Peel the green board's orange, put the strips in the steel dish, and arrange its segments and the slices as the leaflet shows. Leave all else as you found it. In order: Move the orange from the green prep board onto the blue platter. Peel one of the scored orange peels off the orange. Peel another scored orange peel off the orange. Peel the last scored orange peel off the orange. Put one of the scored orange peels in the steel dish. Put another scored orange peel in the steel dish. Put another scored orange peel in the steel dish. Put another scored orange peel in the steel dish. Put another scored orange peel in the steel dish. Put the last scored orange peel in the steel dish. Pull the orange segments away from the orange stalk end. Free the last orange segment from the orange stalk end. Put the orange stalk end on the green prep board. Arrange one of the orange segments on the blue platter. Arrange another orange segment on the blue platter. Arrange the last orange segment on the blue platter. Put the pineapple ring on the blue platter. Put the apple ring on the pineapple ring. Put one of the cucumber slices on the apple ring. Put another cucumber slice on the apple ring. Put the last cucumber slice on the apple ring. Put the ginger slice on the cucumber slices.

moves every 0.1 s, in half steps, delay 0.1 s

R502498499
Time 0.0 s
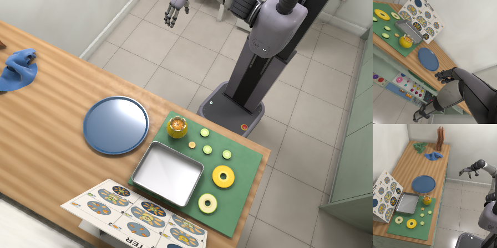C564 R511686450500600500437500423081t513490603i518589604m503590605r489590602e526689526

R502494499
R502484499e500486500
R502466499e500468500
R501448497e500450500
R502432499e498438497
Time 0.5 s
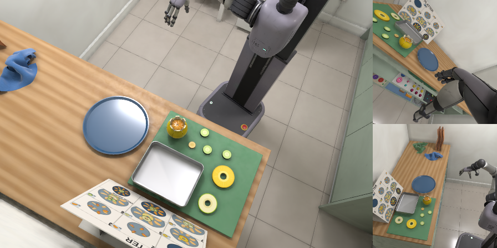C564 R511684450500600500437500423081t513490603i518589604m503590605r489590602e526688526

R502430499e498436497
R502434499e499438498
R502436496e499440498
R502440496e500442500
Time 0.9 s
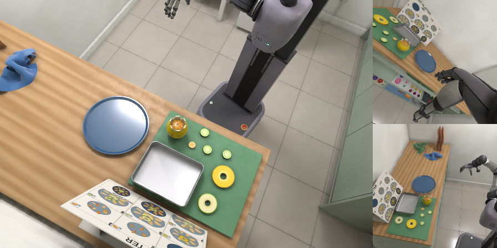C564 R511674450500600500437500423081t513490603i518589604m503590605r489590602e525678526

R502440496e500442500
R502442499e501442502
R502440499e501442502
R502446499e503444505
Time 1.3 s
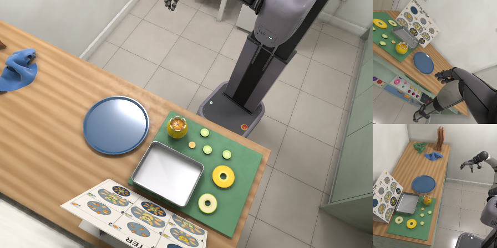C564 R511665450500600500437500423081t513490603i518589604m503590605r489590602e525669525

R502458499e504452507
hold
hold
hold
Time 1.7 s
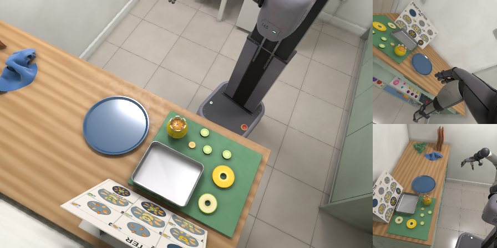C564 R511658450500600500437500423081t513490603i518589604m503590605r489590602e526661526

hold
hold
B503498502
B510492506
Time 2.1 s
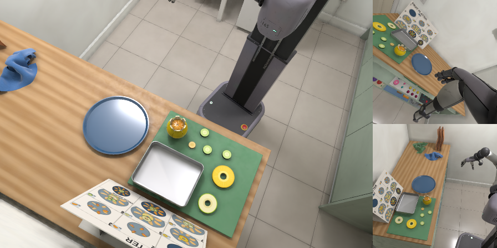C564 R511657450500600500437500423081t513490603i518589604m503590605r489590602e526661526

B520485511
B530477516
B539471521
B546466525
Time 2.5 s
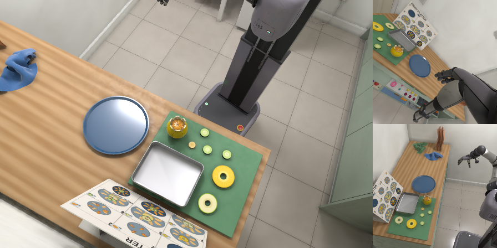C564 R501657444500600500439500420081t513490603i518589604m503590605r489590602e516661521

B552463528
B555460530
B556459531
B555460531
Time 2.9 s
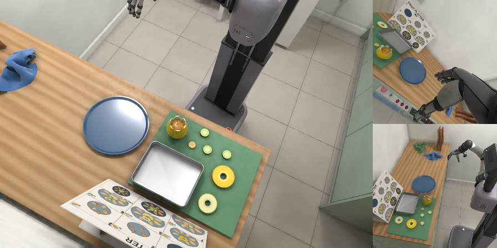C564 R478657427500600500446500416081t513490603i518589604m503590605r489590602e488661506

B553462530
B549464527
B543468524
B535474519
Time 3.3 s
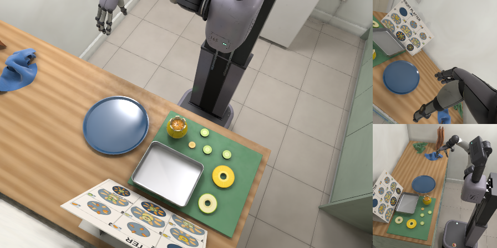C564 R457657408500600500453500412081t513490603i518589604m503590605r489590602e459661488

B526481515
B516488509
hold
hold
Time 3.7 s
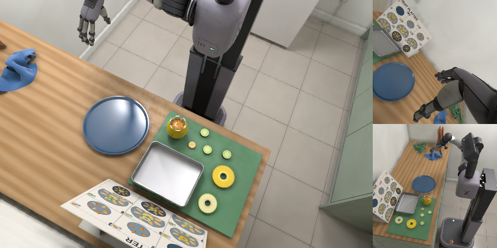C564 R447658398500600500456500410081t513490603i518589604m503590605r489590602e445661477

hold
hold
hold
hold
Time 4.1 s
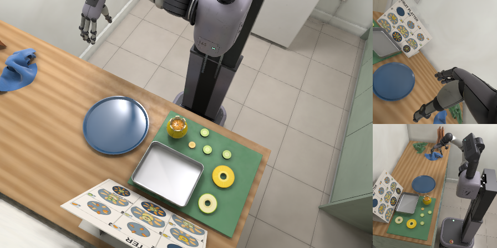C564 R448657399500600500456500410081t513490603i518589604m503590605r489590602e445661477

hold
hold
hold
Ri499500500m500493500r500498500
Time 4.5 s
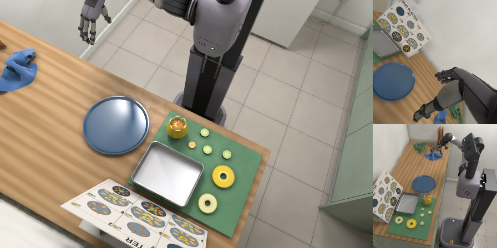C564 R448657399500600500456500410081t513490603i518589604m503590605r489590602e445661477

Ri497500500m500474495r500479500
Ri496500500m501455478r501454487
Ri496500500m502456461r502450465
Rm501474463r502467454
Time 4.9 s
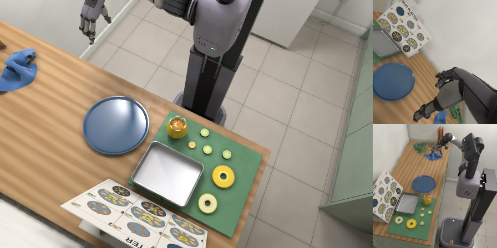C564 R448657399500600500456500410069t513490603i515589604m504553593r490555597e445661477

Rm501491479r501489469
Rm501499493r501498486
Rm500500498r500500496
hold
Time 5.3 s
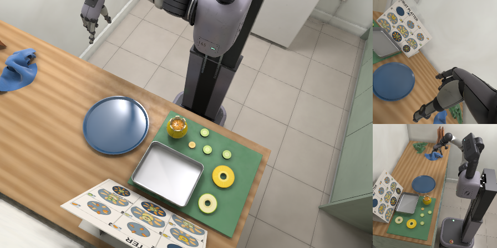C564 R448657399500600500456500410060t513489603i513588604m505537564r492534558e445661477

R503500495
R503500491497504499500r500500499
R504502480497506499500
R506504468495510497500
R508508455492514496500
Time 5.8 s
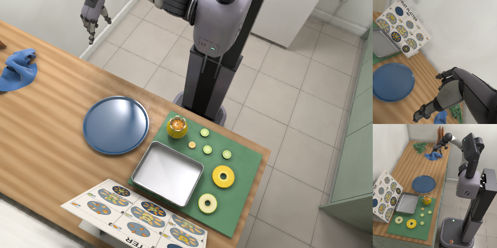C564 R448657398501600499455499411060t513489603i513588604m505537563r491534556e445661476

R510510442488516496500
R513514430485520492500
R520516420482522491500
R525520410479524488500
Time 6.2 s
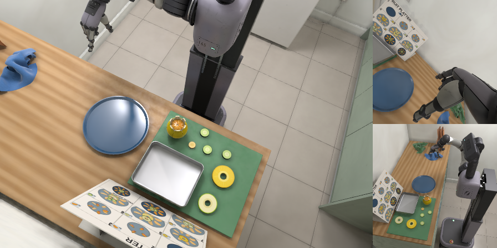C564 R449659390503600494448496415060t513489603i513588604m505537563r492534555e443658473

R532526399477524487500
R540530392473524484500
R551536386471522482500
R563542384467520477500
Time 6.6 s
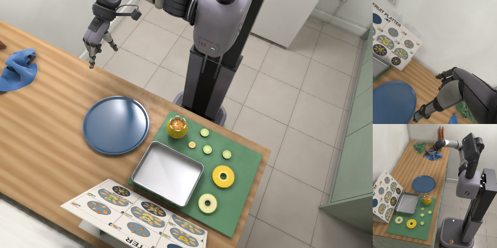C564 R453662375508598483437491423060t513489603i513588604m505537563r492534555e441655465

R575550382466518473500e494474430
R590556384464514468500
R606560389464510461500
R623564396464504455500e501482415
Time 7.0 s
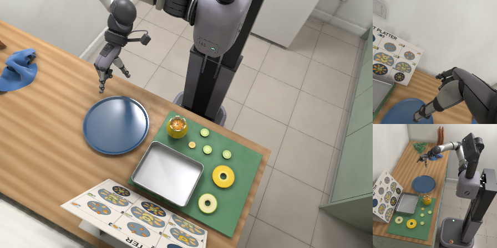C564 R464669357518592465428488432060t513489603i513588604m505537563r492534555e440651454

R639566405464496449500e505488412
R654562417467490444500e510488408
R667554432468480437500e514490409
R681542448470472430500e518492410
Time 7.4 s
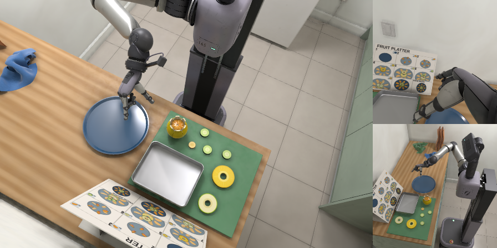C564 R484679341539577449425494434060t513489603i513588604m505537563r492534555e441649441

R693524465474460427500e523494410
R702504486477448425500e526496413
R706486510484434427500e530494418
R704474536492420433500e534494424
